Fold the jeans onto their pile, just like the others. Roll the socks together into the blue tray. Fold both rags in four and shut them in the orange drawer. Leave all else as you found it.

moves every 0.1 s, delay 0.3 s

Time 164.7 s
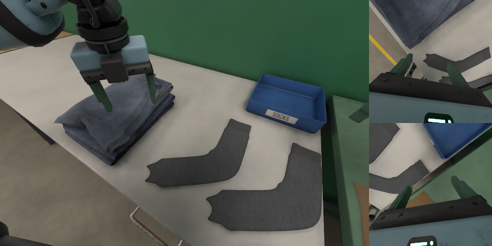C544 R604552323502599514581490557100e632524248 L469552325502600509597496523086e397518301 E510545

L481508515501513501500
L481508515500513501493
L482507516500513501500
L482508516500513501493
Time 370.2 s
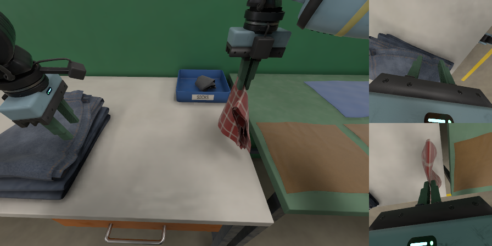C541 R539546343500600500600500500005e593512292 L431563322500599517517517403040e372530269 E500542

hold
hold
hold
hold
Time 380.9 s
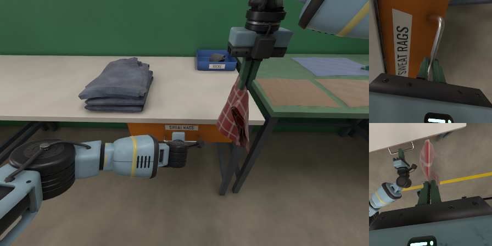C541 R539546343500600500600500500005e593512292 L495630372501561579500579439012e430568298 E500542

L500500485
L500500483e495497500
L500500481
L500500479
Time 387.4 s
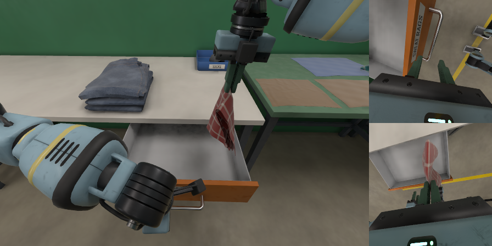C541 R527548342494600500600506499005e587514295 L485606296500597524504524403040e410541298 E500542

R469511498500501504500 L467476513495498500500
R470509499 L465476514494498500500
R472510499500500503500 L463477514494498501500
R474510499501500504500 L463478514494498501500
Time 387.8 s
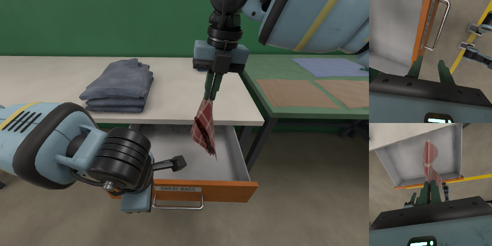C541 R514553341490599500599510499005e580516297 L474597300500599516507516402040e396536291 E500542

R476510500501501504500 L464478513495498500500
R476510500500500503500 L465480513497498500500
R476511500500500503500 L465481513500498500500
R476511500500500503500 L465483513
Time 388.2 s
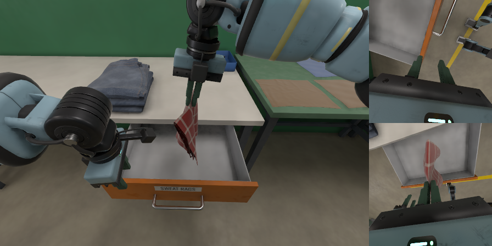C541 R502558341485599501599515498005e573519299 L459587306500600507510507401040e383533281 E500542

R477512500500500503500 L464483512502498501500e482495478
R477513500500500503500 L463483512e483495478
R477513500 L462483512502498500500e483498477
R477512501501500503500 L461483513502498500500
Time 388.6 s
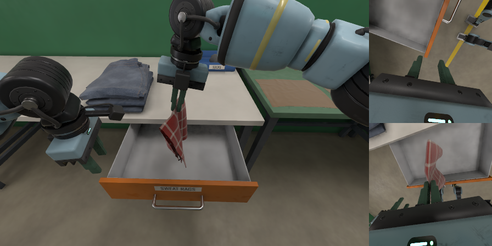C541 R492562341481598500598519498005e566522300 L443578311501600507512507401040e374531272 E500542

R477515500 L460485512502498500500
R477515501500501503500 L460486512502499500500
R477514501500501503500 L460487512502499501500
R478515501500500503500 L459487512502498501500
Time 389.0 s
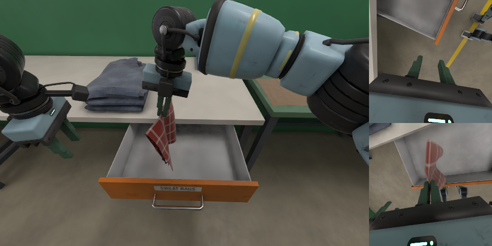C541 R482567341477597500597523499005e559525301 L427570316500600510515510402040e368531262 E500542

R478515501501500503500 L459487512502498500500
R485511501501500502500 L471492508
L488497503
hold
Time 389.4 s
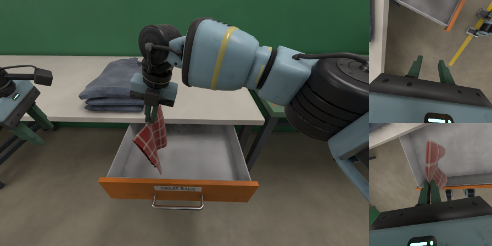C541 R472574341474596500596526498005e552530301 L409564321500599513517513402040e364532255 E500542

hold
hold
hold
hold
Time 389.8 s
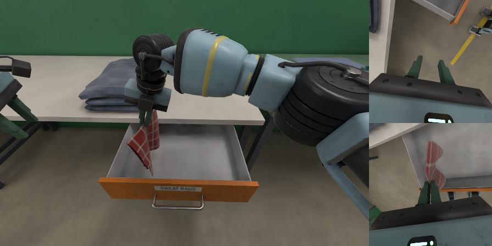C541 R469576341473596501596527498005e551530301 L404563323500599514518513402040e363532255 E500542

hold
hold
R499511500
R500522500
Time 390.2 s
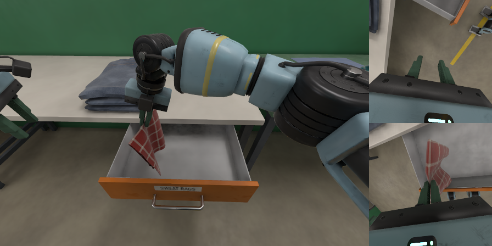C541 R469576341473596501596527498005e551530301 L404563323500599514518513402040e363532255 E500542

R500527500
R501526500
R505526499
R511527499500500499500
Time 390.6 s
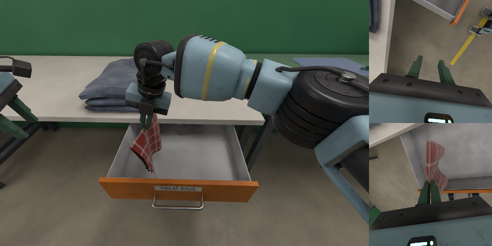C541 R469582341473596501596527498005e551534301 L404563323500599514518513402040e363532255 E500542

R519526500e516507503
R525526499499500498500e522508502
R529524499e525509502 Le500497498
R530524498500500498500
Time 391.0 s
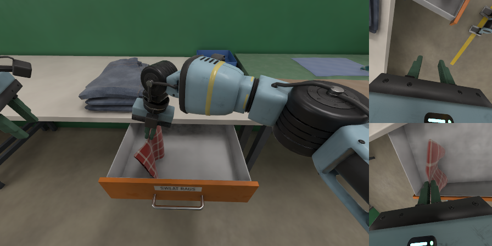C541 R472593341473596501596527498005e556539302 L404563323500599514518513402040e363532255 E500542

R529521499500500498500
R528521499499500497500
R528519499499500496500
R530519499500500496500
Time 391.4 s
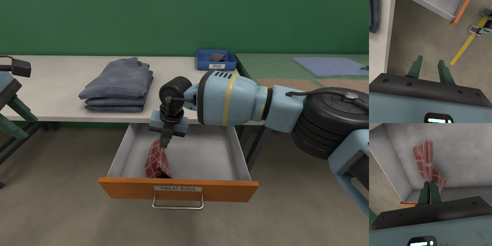C541 R485603341476597501597524498005e566543303 L404563322500599514518513403040e363531254 E500542

R530518499500500496500
R530517499500500497500
R530515499500500496500
R529514499500500496500
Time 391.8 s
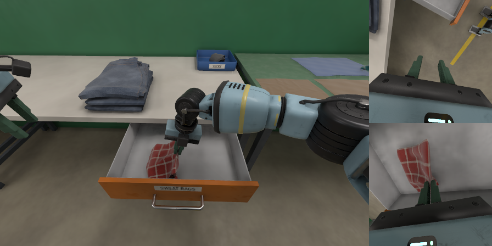C541 R497612341481598500598519498005e575545302 L404563322500599514518513402040e363531254 E500542

R527513499500500496500
R527513499500500496500
R527512499499500495500
R526512499499500495500
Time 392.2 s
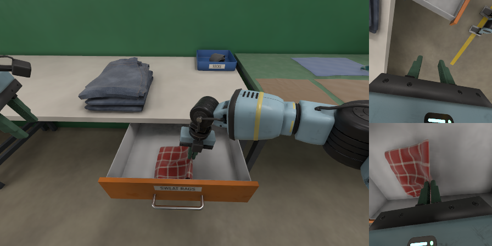C541 R510618340487599501599513498005e583547301 L404563322500599514518513402040e363531254 E500542

R526511499500500495500
R525510499500500495500
R525509499500500495500
R523508499500500495500e509497497
